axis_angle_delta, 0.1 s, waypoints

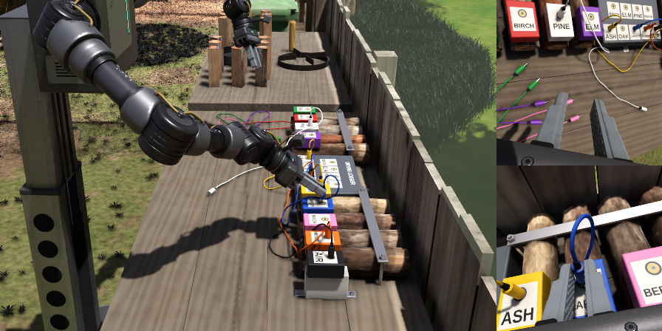R 677 -217 989, 81 3 -59, 4 -100 0, 13. L 477 401 1145, 33 -41 -85, -32 -90 31, 27. Base. Camera 589 -1634 1701, -6 91 -42, 100 7 0

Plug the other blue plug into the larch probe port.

right position: 0.0 0.0 -0.6; rotation: 0.49 0.24 0.84 0.5; gripper: 0.0
left position: 0.1 0.0 -0.1; rotation: -0.50 -0.66 0.56 0.2
base: 0.0 0.0 0.0
